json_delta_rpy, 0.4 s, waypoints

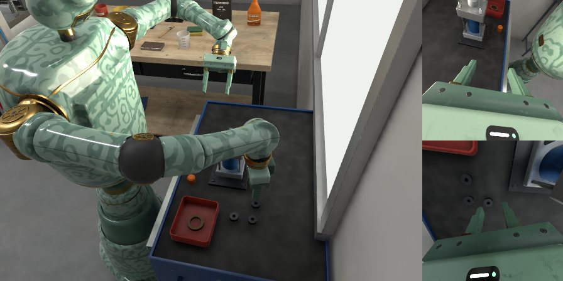R 544 -108 71, -1 0 -100, -30 95 0, 40. L 363 225 152, -1 -77 -64, -100 0 1, 70. Base. Camera 575 -636 795, -19 68 -71, 97 22 -5

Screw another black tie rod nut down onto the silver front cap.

{"right": {"position": {"x": 7.2, "y": -11.6, "z": -31.9}, "rotation": {"roll": 0.2, "pitch": -0.1, "yaw": 24.7}}, "left": {"position": {"x": -0.1, "y": 0.0, "z": 0.0}}, "base": {"forward": 0.0, "left": 0.1, "turn_left": 0.0}}
